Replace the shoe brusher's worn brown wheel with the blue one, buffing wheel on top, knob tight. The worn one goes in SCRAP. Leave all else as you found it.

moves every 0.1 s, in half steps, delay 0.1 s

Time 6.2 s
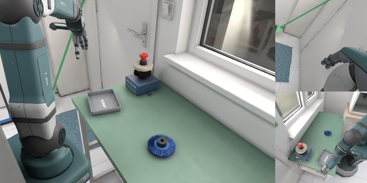C532 R438594482499600500503500600096t515488623i521606624m504606625e439522367

hold
R500498500
R500490500e500490500
R500478500e500478500
R500468500e500466500
R500462500e500460500
R500454500e499458498
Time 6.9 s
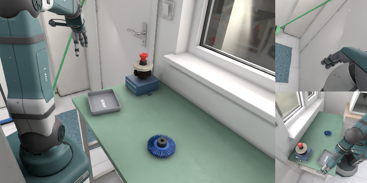C532 R438589482499600500503500600096t515488623i521606624m504606625e439517367

R500448500e501458497
R502452499e501458497
R500458500e500458500
R500460500e500458500
R500458500e500458500
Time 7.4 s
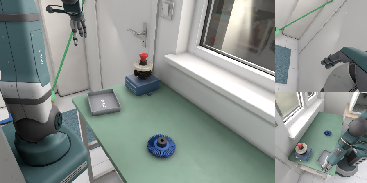C532 R438577482499600500503500600096t515488623i521606624m504606625e439506366

R500456500e500458500
R500456500e500458500
R500460500e500458500
R500460500e500458500
R500458500e500458500
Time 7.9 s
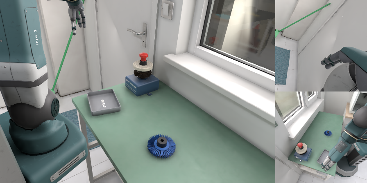C532 R438565482499600500503500600096t515488623i521606624m504606625e439494366

R500460500e500458500
R500458500e500458500
R500458500e500458500
R500460500e500458500
R502458499e500458500
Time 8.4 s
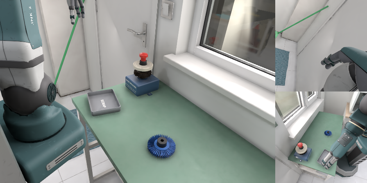C532 R438554482499600500503500600096t515488623i521606624m504606625e439483366

R502458499e500458500
R500458500e500458500
R500460500e500458500
R500466500e501458502
R500476500e499464503
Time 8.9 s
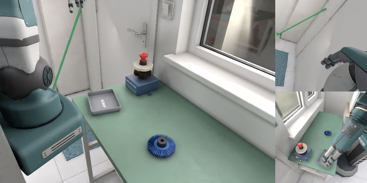C532 R438542482499600500503500600096t515488623i521606624m504606625e439471366

R500486500e499478503
hold
hold
R516508501501506502500t500503501i500497501m500496500
R535520505501512502500t500512501i500488501m500488500
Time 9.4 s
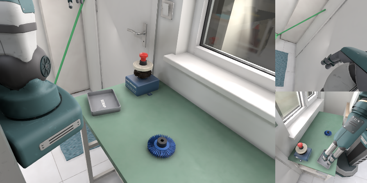C532 R438539482499600500503500600096t515488623i521606624m504606625e439466367

R557534512501518504500m500488500
R573544515502524506500t500512500i500489500m500488500
R585550514502526506500t500510500i500490500m500489500
R590552514502528506500t500508501i500494501m500497500
R592554514502528506500t500505500i500498500m500496500
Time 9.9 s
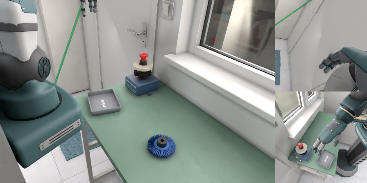C532 R453549485495600502521500598070t515504624i521589626m504589625e442467373

R593556516503528505500t500508500i500497500m500497500
R592554514503526505500t501519498i500488499m500493499
R592554514503526505500t500502500i500499500m500498500
R592554514503526505500t500493500m500501500
R592554514503526505500
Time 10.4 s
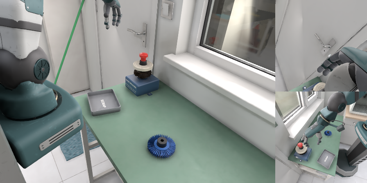C532 R478565490489599506547500588050t515517624i521581626m504583625e450472387

R592554514505526507500
R591554512506524505500
R587552513505522504500
R580548510505520504500
R563538507502516503500
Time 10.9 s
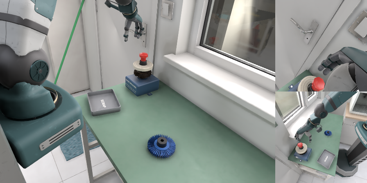C532 R499579494485598512564500577061t515509625i521585626m504585625e459479397

R542524505501510502500
R523510501
R509502499502502499500
hold
hold
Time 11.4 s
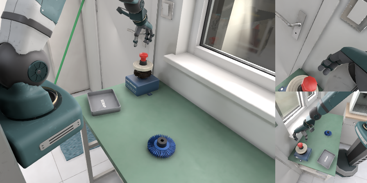C532 R509585495485598515571500571061t515509625i521585626m504585625e464483401

R507512507
R512526514
R515542521
R516550523
R513550515
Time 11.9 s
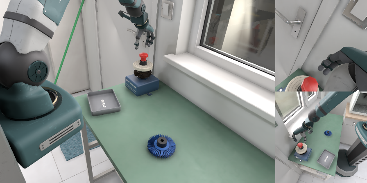C532 R511590498485598515571500571061t515509625i521585626m504585625e467487405

R508546509
R503538505
R501530502
R500518500
hold
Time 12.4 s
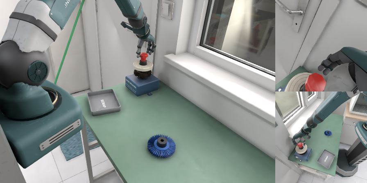C532 R513601501485598515571500571061t515509625i521585626m504585625e470494411

hold
hold
Rt500512500i500490499m500488500
hold
Rt500511500i500489500m500488500
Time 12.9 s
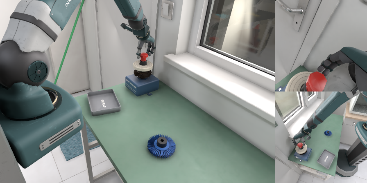C532 R513602501485598515571500571049t515515625i521579625m504579625e470494411

Rt500502500i500489500m500490500
Rt500507498i500496499m500499499
Rt501521495i499490497m500496498
Rt503534490i499483495m500493497
Ri499481495m500491497
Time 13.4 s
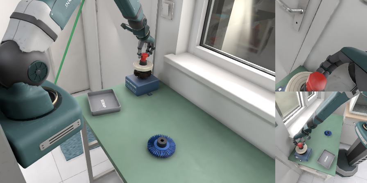C532 R513602501485598515571500571039t515519624i521574625m504573625e470494411

Rt503534489i499478494m501488496
R500500500498496497500
R500500500494490495500
R498500501492486491500
R498500501490480490500
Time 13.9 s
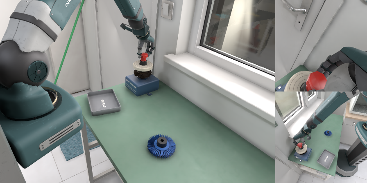C532 R513602501487598512567500574038t517520624i521574625m504572625e470494412

R497498502490476485500
R495500503490474485500
R495500503490474485500t496533489
R493500505490474485500
R492500503490472482500
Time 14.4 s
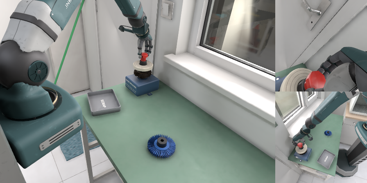C532 R513602501499600501550500587037t521520624i520574625m504571625e470495412

R494500502492470481500t494533489i501478494m501490497
R494502502492470481500
R493502500493472483500
R494502499494476485500
R497502499495482486500
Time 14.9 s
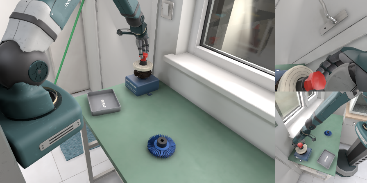C532 R513602501516599496526500596038t515521624i522573625m504573626e469495413

R499502498498486489500m500487495
R502502499498492494500
R502500499
hold
Rt504533490i499480495
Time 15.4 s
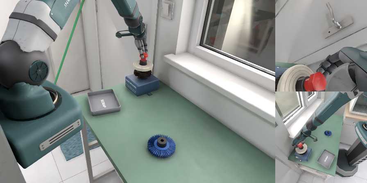C532 R512602501522597496518499598038t512520624i522573625m504573626e468494413

hold
Rt502517496i499490498m500493498
Rt500501500i499500500m500500501
Rt500498500i500502500m500502500
R503500498498502501500t500497500i500504500m500504500
Rt501490499i500510500m500510499
R503500501501502502500t502488500i500515500m500512499
R503498501502510506500t502492500i500508500m500507499
R504498499502524518500t502498500i500501500
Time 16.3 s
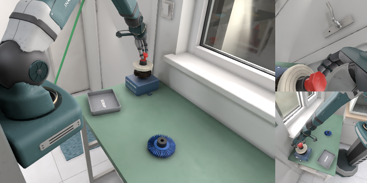C532 R512603501521598496519500598059t513510624i522584625m504584626e468495413

R507498500501544533500
R512500499500564549500m500499500
R513500501497578553500
R512502499493584553500
R511502498487588552500
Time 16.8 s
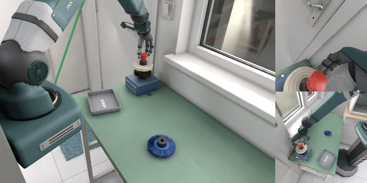C532 R513602501485599495560514579062t515508624i522585625m504585625e471498414

R511504498482590549500
R508504497478588542500
R505504497472588536500
R504502495473592531500
R503502493480596521500
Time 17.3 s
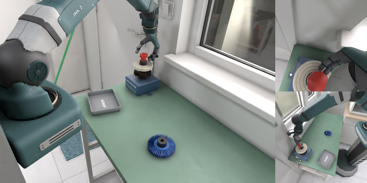C532 R513603501446583510584554507062t515508624i522585625m504585625e477508420

R499502491488598511500
R494500492495600503500
R494500492498602501500
R493500493500602500500
R492500496500602500500
